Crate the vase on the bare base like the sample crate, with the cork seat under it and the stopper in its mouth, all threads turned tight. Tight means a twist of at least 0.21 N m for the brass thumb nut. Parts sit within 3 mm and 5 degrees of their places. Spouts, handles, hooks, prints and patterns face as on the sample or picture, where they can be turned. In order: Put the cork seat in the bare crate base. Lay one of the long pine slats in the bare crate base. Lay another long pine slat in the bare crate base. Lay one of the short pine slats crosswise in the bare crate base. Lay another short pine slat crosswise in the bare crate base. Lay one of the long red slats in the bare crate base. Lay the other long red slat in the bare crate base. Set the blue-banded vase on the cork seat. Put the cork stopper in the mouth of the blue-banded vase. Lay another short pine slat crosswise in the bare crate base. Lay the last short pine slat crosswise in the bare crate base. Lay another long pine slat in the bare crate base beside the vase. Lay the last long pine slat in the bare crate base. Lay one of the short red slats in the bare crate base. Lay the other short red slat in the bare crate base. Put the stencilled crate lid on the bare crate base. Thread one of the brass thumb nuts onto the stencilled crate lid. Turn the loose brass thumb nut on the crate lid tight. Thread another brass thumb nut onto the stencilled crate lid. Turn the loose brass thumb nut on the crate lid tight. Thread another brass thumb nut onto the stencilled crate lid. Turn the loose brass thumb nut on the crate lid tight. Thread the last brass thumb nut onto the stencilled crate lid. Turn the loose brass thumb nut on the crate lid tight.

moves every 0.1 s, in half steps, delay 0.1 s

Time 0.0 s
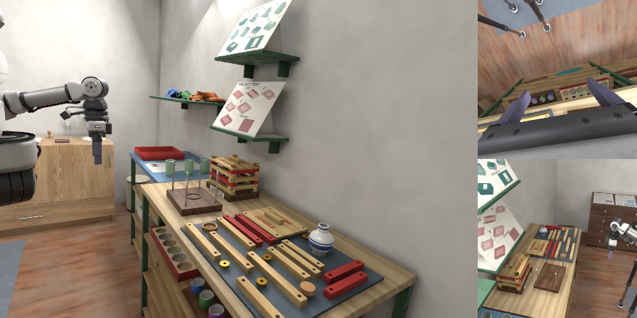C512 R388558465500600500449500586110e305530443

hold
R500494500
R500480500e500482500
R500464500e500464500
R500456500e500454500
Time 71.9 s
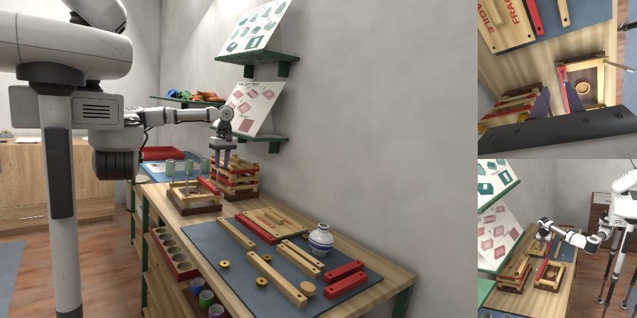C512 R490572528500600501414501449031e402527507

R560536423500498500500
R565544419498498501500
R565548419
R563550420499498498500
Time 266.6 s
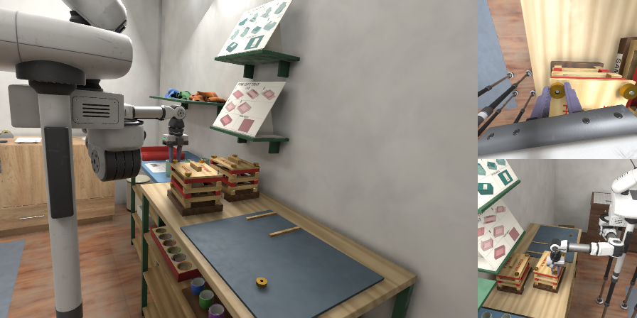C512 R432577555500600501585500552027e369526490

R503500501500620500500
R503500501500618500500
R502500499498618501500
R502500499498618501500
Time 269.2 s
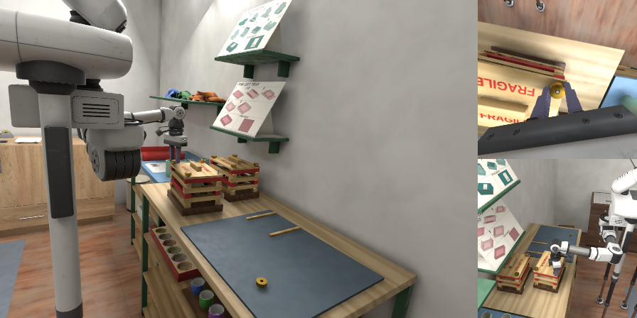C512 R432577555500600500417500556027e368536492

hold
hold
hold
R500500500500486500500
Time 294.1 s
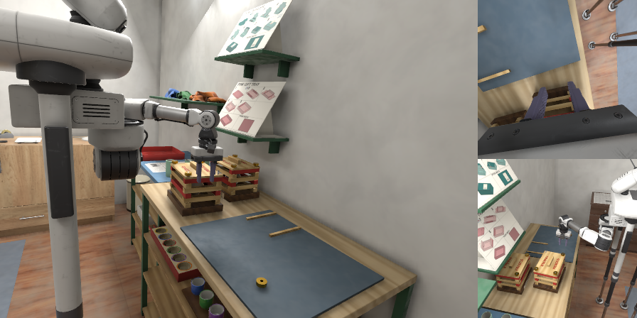C512 R479578487500600501413500451041e389517500

R558526404499476498500
R558528404497476499500e606512527
R558526404497476499500e616524525
R558528404499476498500e622514514
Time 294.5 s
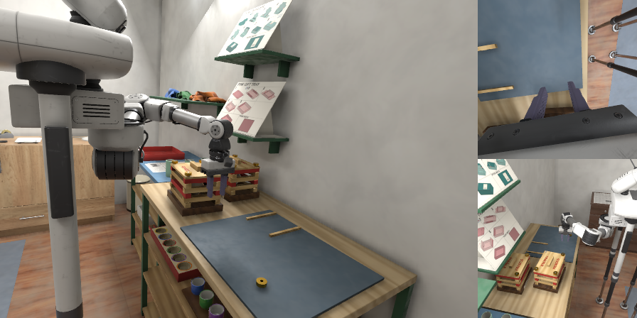C512 R491583467500600501422500437041e409515505

R558528404500476500500
R558526404500476500500
R558526404499476498500
R556526405499476498500e625518475
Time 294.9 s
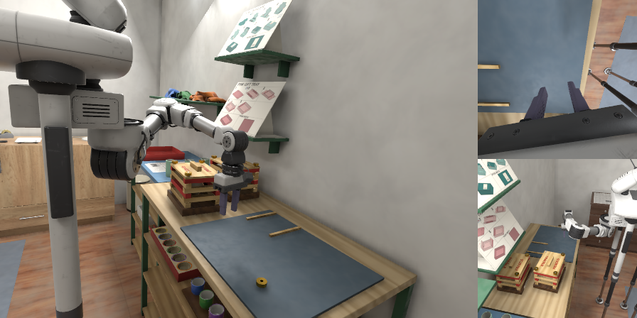C512 R503589447500600500434500425041e436516506

R556526403499476498500e627540470
R556528403500476500500e624534458
R556528403500476500500
R554528404500478500500
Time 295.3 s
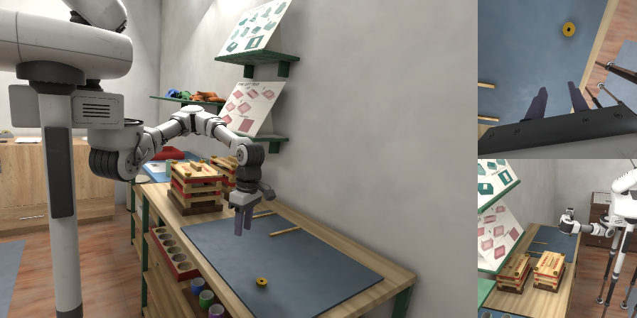C512 R516596424500600501450500413041e469521496

R551534407499478498500
R546542416499480498500
R532544444499486498500
R516538473
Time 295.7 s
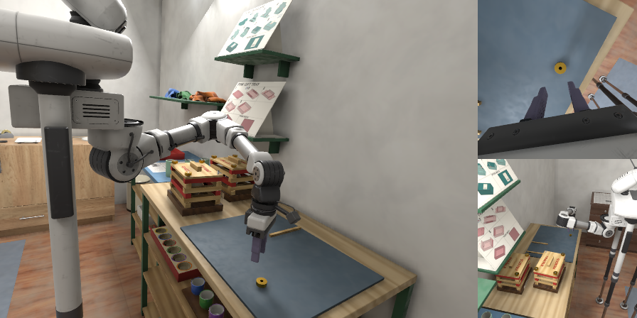C512 R526602407500600501462500407041e484524485

R505522491
hold
hold
hold
hold
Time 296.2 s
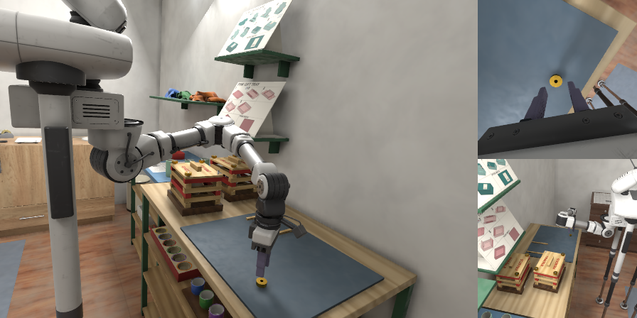C512 R528607403501600500465500406041e488527482

R501512502
R501526502
R501540502
R500544500
R500538500
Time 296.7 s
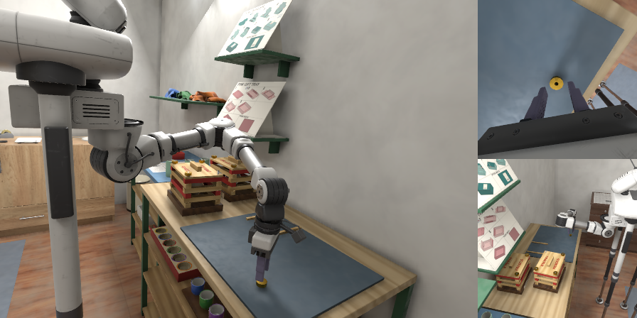C512 R528612404501600500465500406041e489529482

R500528500500500500477
R500516500
R500508500
hold
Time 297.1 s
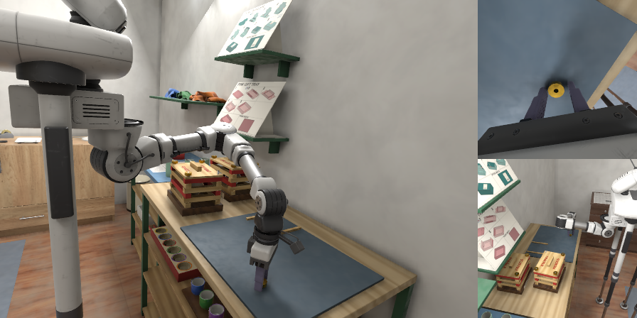C512 R528618404501600500465500406041e490532482

hold
hold
hold
hold
R501484502
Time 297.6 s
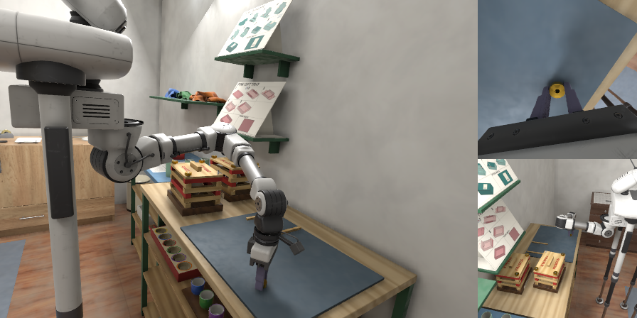C512 R528619404501600500465500406027e490533482

R499468507500496500500
R491456528500478500500
R481452552500458500500
R474454579500442500500
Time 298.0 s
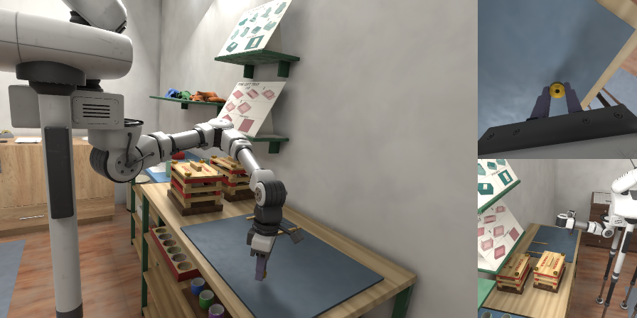C512 R527612408501600500475500403027e487529484

R470458594500430500500
R466462600500424500500
R466462600500424500500
R466464600498424501500
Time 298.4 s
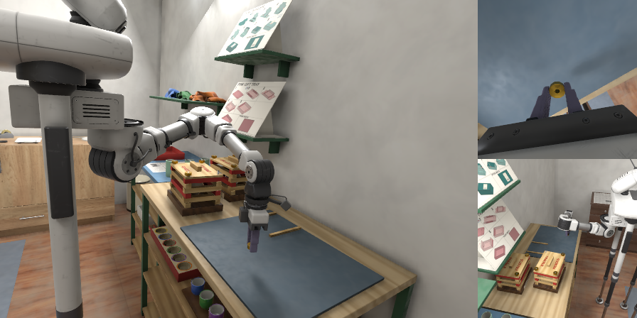C512 R520603427501600500524500403027e469521495

R468464600500424500500e396492542
R468462600501424502500e399508538
R466462600501424502500e397500528
R467464602500424500500e398488517
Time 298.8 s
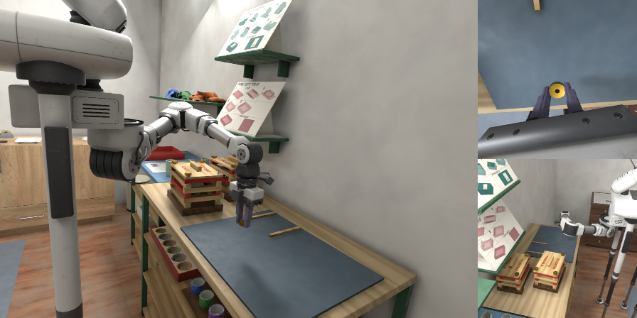C512 R512594451501600500576499436027e442518506

R468464600500424500500e403508517
R468462600500424500500e408510510
R467464602501424502500
R467464602501424502500
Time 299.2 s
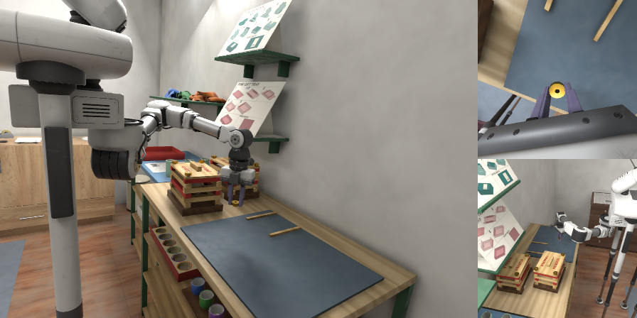C512 R505587472501600500599499485027e422518507

R468462600500424500500e430496494
R468462600500424500500e436512498
R467464602501424502500e442502493
R466464600501424502500e454484485
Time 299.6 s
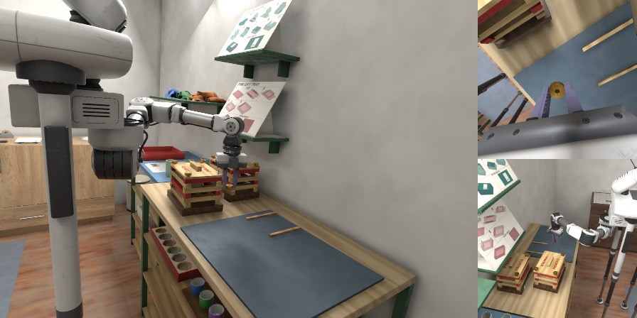C512 R499580490501600500594499533027e411518506

R466462600501424502500
R466462600500424500500
R468466600500426500500
R470476594501430502500
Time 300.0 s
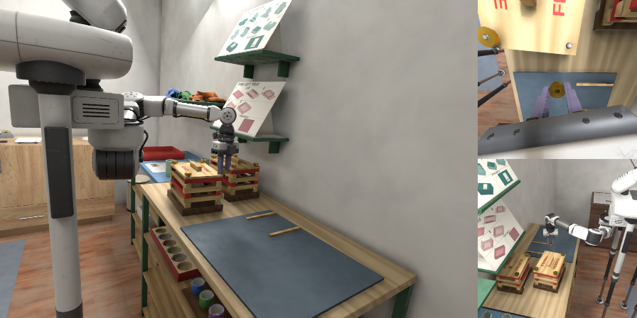C512 R491571514501600500558500582027e401513502

R472488585501436502500
R479506557500456500500
R490518531502478499500
R498516510
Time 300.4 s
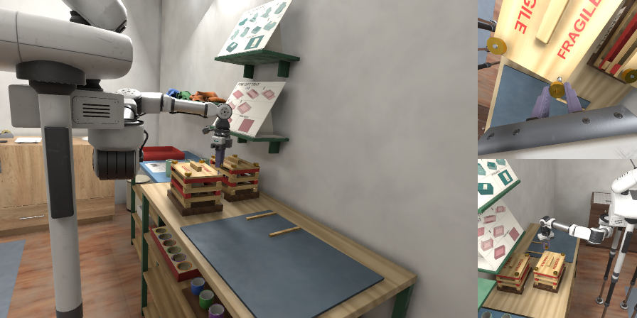C512 R487571526500600500529500596027e399511501

R501508502500498500500
hold
hold
R500502500
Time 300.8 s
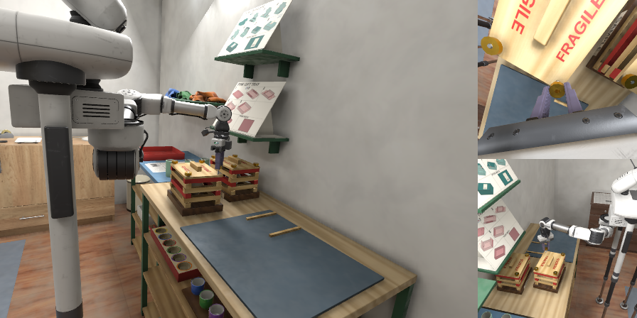C512 R487572527500600500527500596027e399512502

R501506502
R501512502
R500514500
R500514500
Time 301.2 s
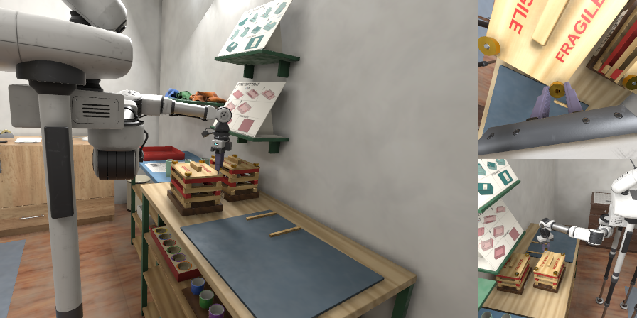C512 R487574527500600500527500596027e399513502

R500512500
R500512500
R499512498501504502500
R499508498501528502500
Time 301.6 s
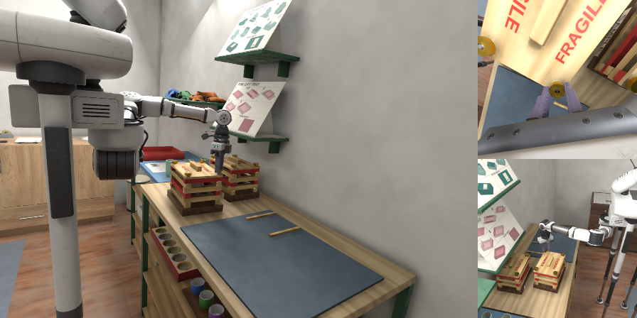C512 R487577527500600500527500596027e399514502

R499502498500558500500e497522508
R499502498500586500500
R499500498500606500500
R499500498500616500500
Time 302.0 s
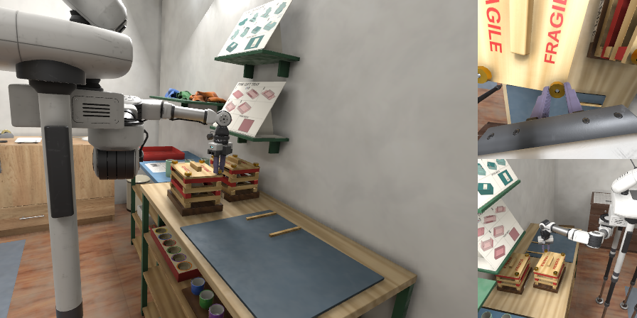C512 R487577527500600501567500574027e399517504

R499500498500618500500
R499500498500618500500
R500500500500618500500
R500500500498618501500e499532507
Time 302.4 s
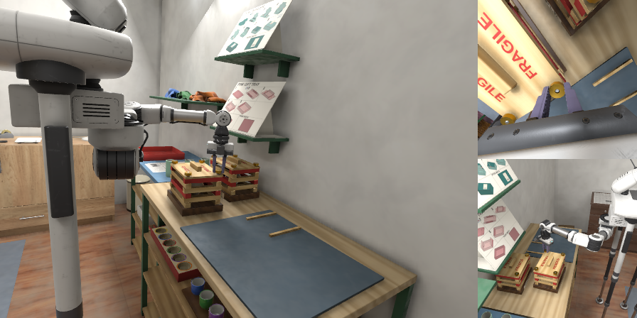C512 R487577527500600501600500500027e398522505

R500500500498618501500
R500500500500618500500
R500500500500620500500
R500500500500620500500
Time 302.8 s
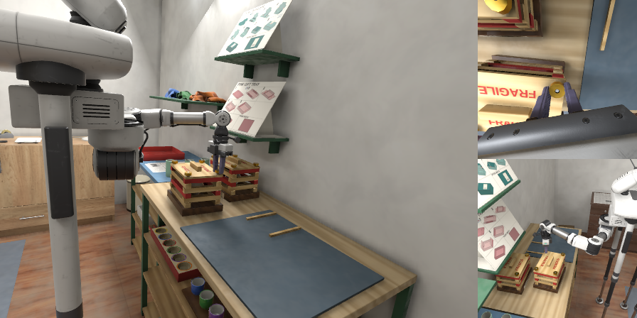C512 R486577527500600501566500425027e398528506

R500500500500618500500
R500500500500618500500
R501500502500618500500
R503500501501618502500
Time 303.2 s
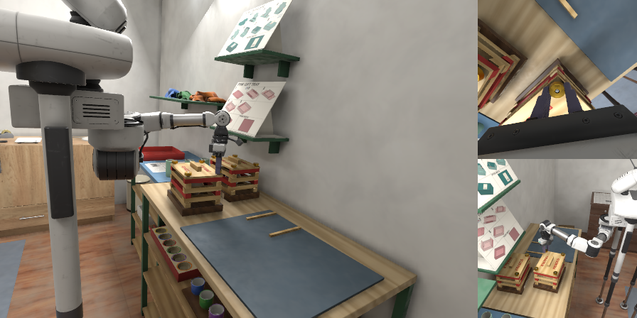C512 R486577527501600501487501401027e398532507

R503500501501618502500
R502500499500618500500e504494500
R502500499500618500500
R502498499500618500500
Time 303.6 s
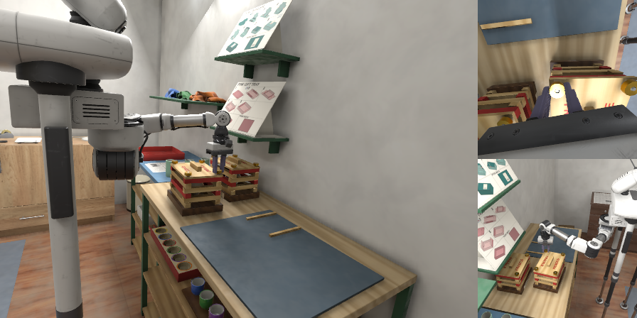C512 R486577527500600501418501443027e399534507

R502498499500618500500
R502498499501618502500
R502498499501618502500e500496500
R502498499500618500500e501476497
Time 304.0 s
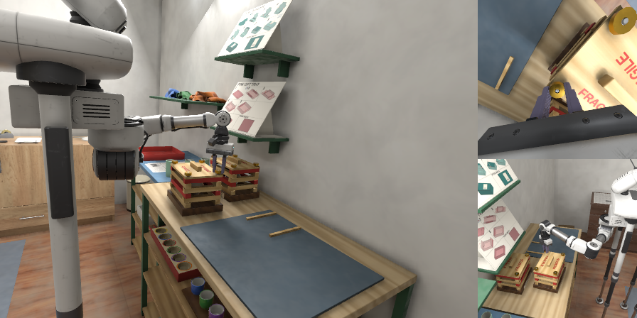C512 R487578528500600501406500534027e399535508

R502498499500616500500
R502498499501600502500
R502498499501578502500
R502498499500546500500
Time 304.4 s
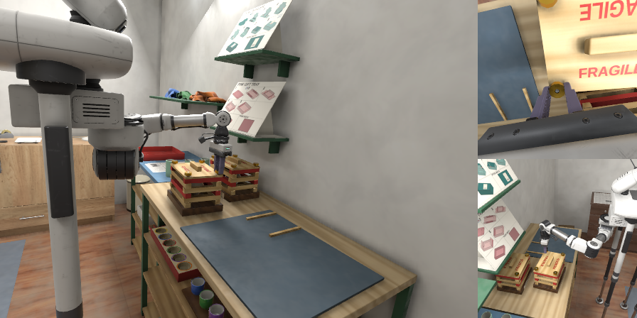C512 R487578527500600500446500584027e399534508

hold
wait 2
R502498499500498500510
hold
hold
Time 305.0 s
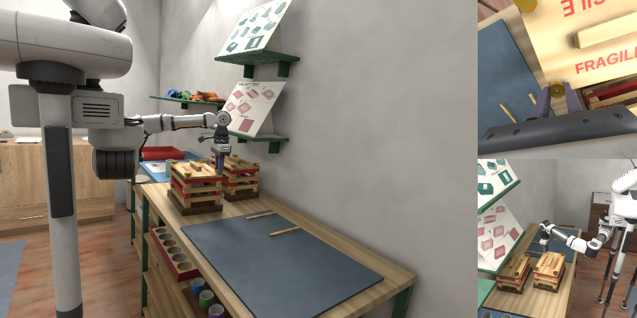C512 R487578527500600500458500591027e399534508

hold
hold
hold
R498500501500486500500
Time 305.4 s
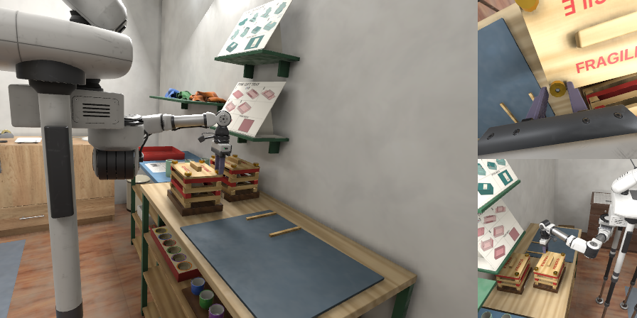C512 R487577527500600500457500591037e399534508

R498500501500460500500
R500500500500428500500
R500500500500402500500
R500502500500390500500
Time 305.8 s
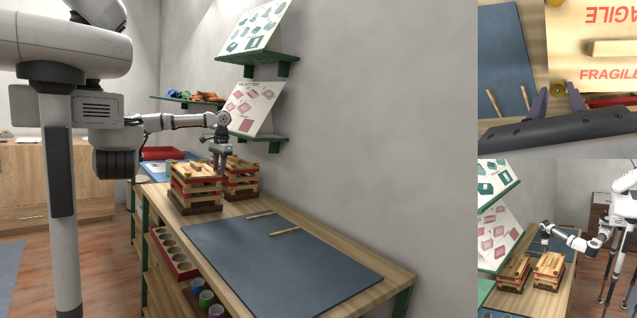C512 R487577527500600501428500570037e399533507

R500500500500386500500
R499500498500384500500
R499500498500382500500
R500500500500384500500
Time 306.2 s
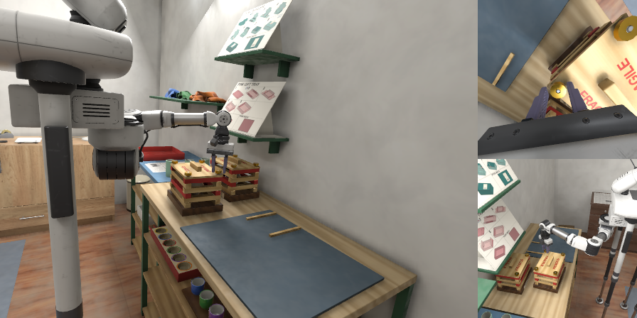C512 R487577527500600501400500495037e399529507

R500500500499384498500
R500500500499384498500
R498500501500384500500
R500500500500384500500
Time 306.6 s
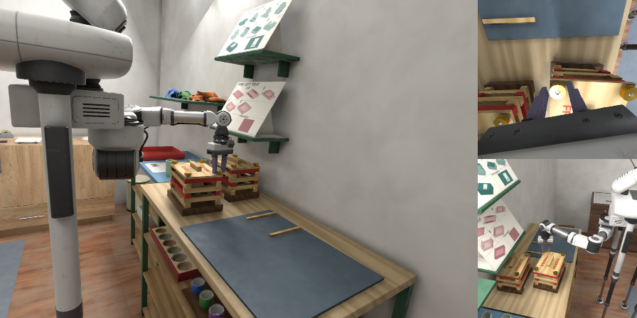C512 R487577527500600500437500423037e398525506

R500500500500384500500
R500500500500384500500e502466490
R498500501500382500500
R498500501500382500500
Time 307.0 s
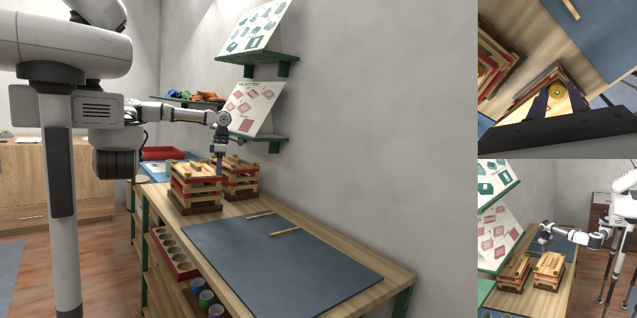C512 R487578527500600500514500401037e399519504

R500500500500384500500e499496498
R500498500500384500500e498504501
R499500498500384500500e498504501
R500500500500384500500e498504501
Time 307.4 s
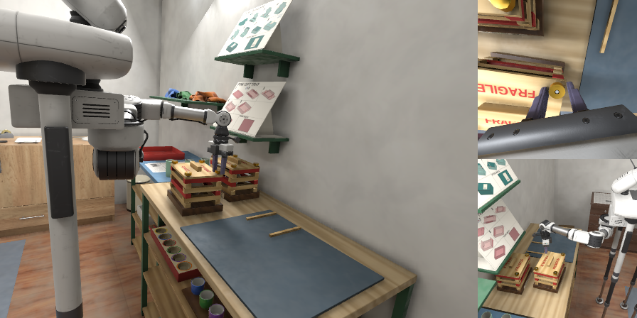C512 R487577527500600500583500445037e399517503

R500500500500384500500
R500500500500384500500e502496499
R499500498501384502500e501504502
R499500498500384500500
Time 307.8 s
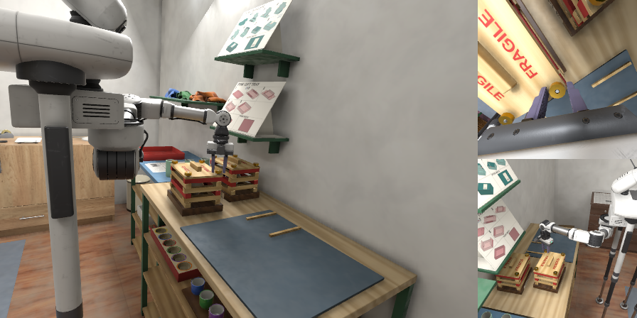C512 R487577527500600500594500534037e399517503

R500500500500384500500e500502500
R500500500500394500500e499508503
R500500500500412500500
R500500500500440500481
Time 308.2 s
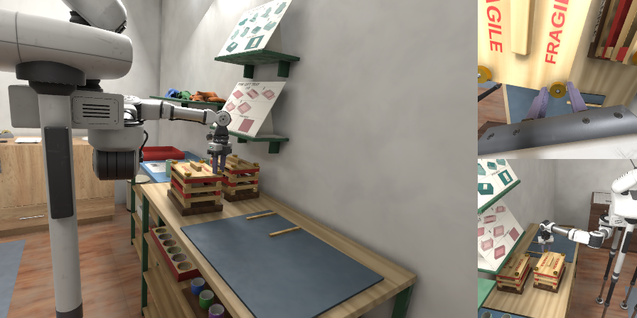C512 R487577527501600500552500585037e398517503

R500500500500470500500
hold
hold
hold
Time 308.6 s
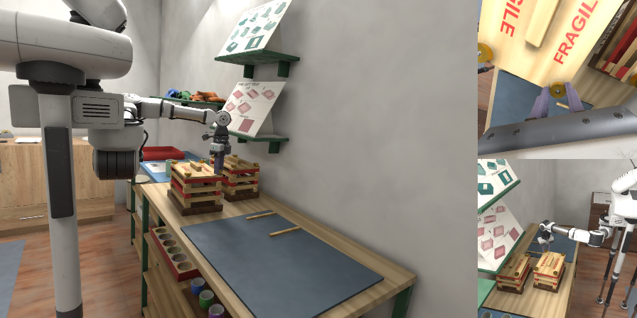C512 R487577527501600500534499594027e399515503

hold
R499500498498516501500
R499500498500542500500
R499500498500574500500
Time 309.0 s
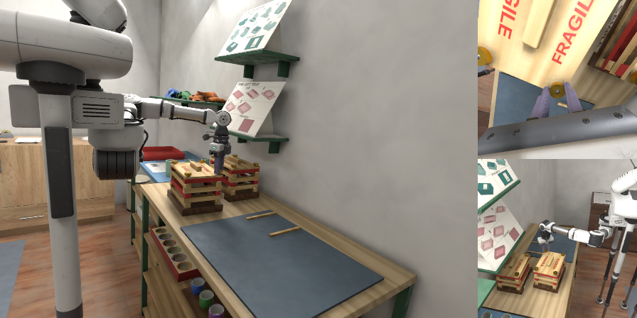C512 R487577527501600500546499589027e399516503

R499500498500598500500
R499500498500614500500
R499500498500618500500e500534511
R500500500500620500500
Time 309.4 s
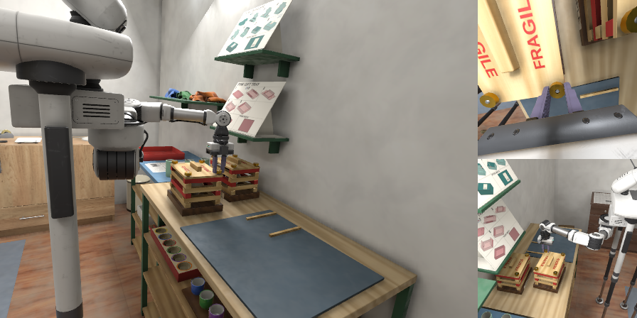C512 R487577527500600500590500543027e398520504

R500500500500620500500
R500500500500620500500
R500500500500618500500
R502500499500618500500
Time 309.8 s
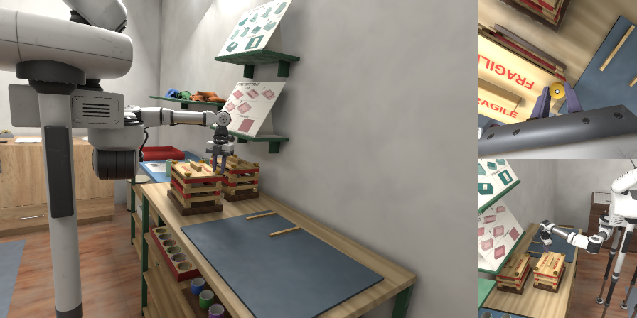C512 R486578527500600500587500451027e398527506

R502500499500618500500
R502500499500618500500
R502500499500618500500
R502500499500618500500e504524505
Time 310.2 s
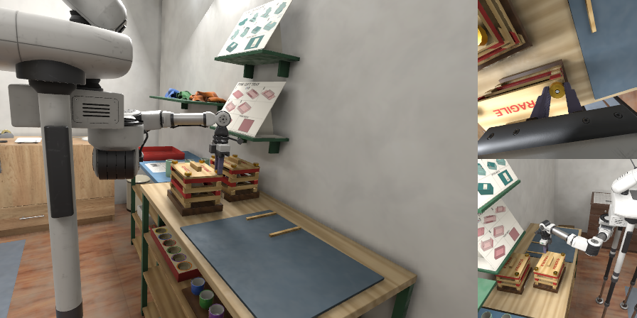C512 R486578527500600500532500405027e398530507

R502500499500618500500
R502500499500618500500
R502500499500618500500
R502500499500620500500e502490499
